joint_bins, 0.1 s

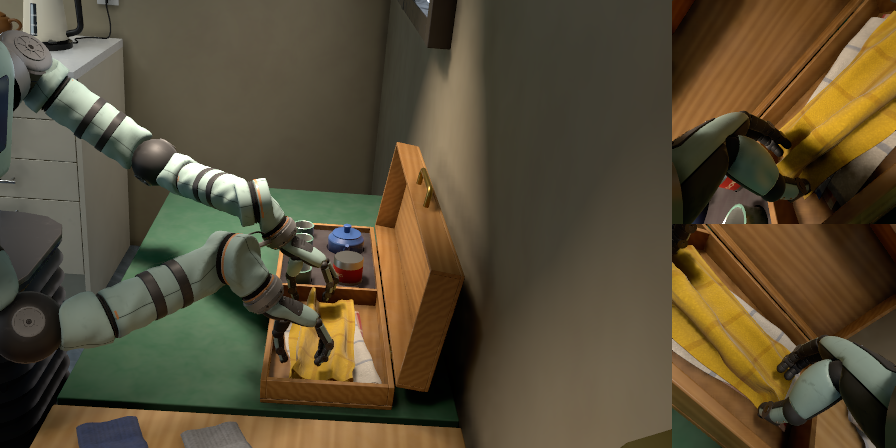R joints 47 25 -29 81 39 -82 61, 629 -154 825, 8 0 -100, 100 0 8, 40, tips 13 13 105, 18 66 105, 4 66 105. L joints 59 15 -42 68 37 -81 75, 639 43 825, 7 0 -100, -100 -1 -7, 40, tips 13 -13 105, 18 -66 106, 3 -66 106. Torso joints 238. Base. Camera 630 -1145 1483, 3 92 -40, 100 0 8

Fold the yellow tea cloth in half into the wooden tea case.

128 128 128 129 128 128 128 126 128 128 128 128 128 128 128 128 128 127 128 128 129 128 127 129 127 128 128 128 128 128 128 128 128 128 128 128 128 128
